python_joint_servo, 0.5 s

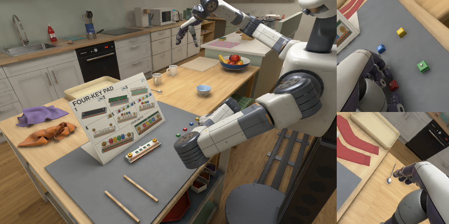R joints 108 29 -76 87 -106 93 -125, 616 -108 402, 0 0 -100, 100 0 0, 96, tips 15 -12 123, 21 106 124, 4 106 125, -13 107 122, -28 104 102. L joints 54 35 -91 132 16 -94 89, 389 62 7, 0 1 -100, -100 9 0, 15, tips 17 -26 106, 17 -68 107, 6 -43 74, -10 -40 66, -22 -39 60. Torso joints 626. Base. Camera 99 828 633, 49 -70 -53, -83 -56 -3
right.servo_j([1.893, 0.510, -1.335, 1.511, -1.856, 1.625, -2.182])
right.gripper.move(0.096)
right.move_thumb(0.015, -0.012, 0.123)
right.move_index(0.021, 0.106, 0.124)
right.move_middle(0.004, 0.106, 0.125)
right.move_ring(-0.013, 0.107, 0.122)
right.move_little(-0.028, 0.104, 0.102)
left.servo_j([0.940, 0.616, -1.588, 2.304, 0.286, -1.633, 1.545])
left.gripper.move(0.015)
left.move_thumb(0.017, -0.026, 0.106)
left.move_index(0.017, -0.068, 0.107)
left.move_middle(0.006, -0.043, 0.074)
left.move_ring(-0.010, -0.040, 0.066)
left.move_little(-0.022, -0.039, 0.060)
torso.move(0.626)
base.move(0.000, 0.000, 0.000)

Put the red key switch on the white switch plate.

left.servo_j([0.946, 0.615, -1.596, 2.305, 0.286, -1.632, 1.553])
left.gripper.move(0.008)
left.move_thumb(0.018, -0.031, 0.106)
left.move_index(0.017, -0.063, 0.107)
left.move_little(-0.021, -0.039, 0.059)
